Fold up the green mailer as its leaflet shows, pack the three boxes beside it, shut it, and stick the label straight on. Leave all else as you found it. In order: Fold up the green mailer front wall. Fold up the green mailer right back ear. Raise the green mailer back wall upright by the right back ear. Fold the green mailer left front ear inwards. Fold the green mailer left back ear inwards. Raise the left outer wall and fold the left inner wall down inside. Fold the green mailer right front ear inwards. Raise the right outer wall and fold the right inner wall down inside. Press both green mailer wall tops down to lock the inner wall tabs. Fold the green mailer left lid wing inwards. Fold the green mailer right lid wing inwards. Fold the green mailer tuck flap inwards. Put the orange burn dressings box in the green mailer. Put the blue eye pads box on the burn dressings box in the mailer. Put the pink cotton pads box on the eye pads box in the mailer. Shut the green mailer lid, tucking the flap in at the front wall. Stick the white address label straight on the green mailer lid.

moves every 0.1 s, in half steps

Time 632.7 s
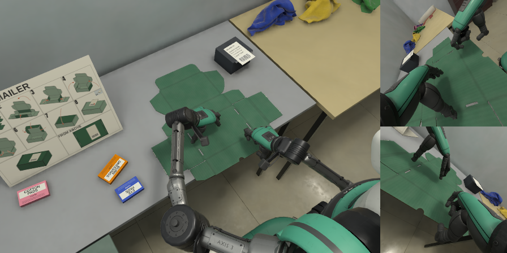C558 R563741382493599512449486585030t516516607i516578607m506544574r490540566l479539560e653721321 L520735394503600505422505438096t515512623i521394624m504394625r488393622l472396602e501681296

L516512518493524504500
L509522510496516501500
L503530503498506501500
L500522500
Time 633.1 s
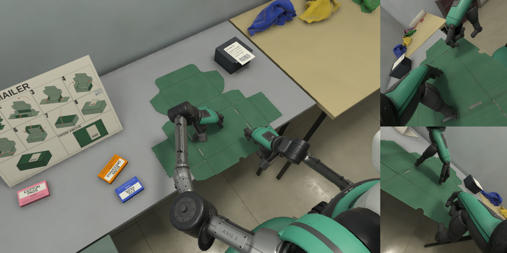C558 R563741382493599512449486585030t516516607i516578607m506544574r490540566l479539560e653721321 L522740397501600501414502448096t515512623i521394624m504394625r487393622l472396602e506681304

hold
L500500500
hold
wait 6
Le508512500
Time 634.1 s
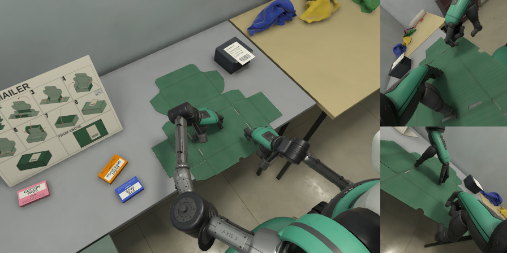C558 R563741382493599512449486585030t516516607i516578607m506544574r490540566l479539560e653721321 L522741397501600501415502448096t515512623i521394624m504394625r487393622l472396602e506682304

Le517524501
Le520526502
Le517522501
hold
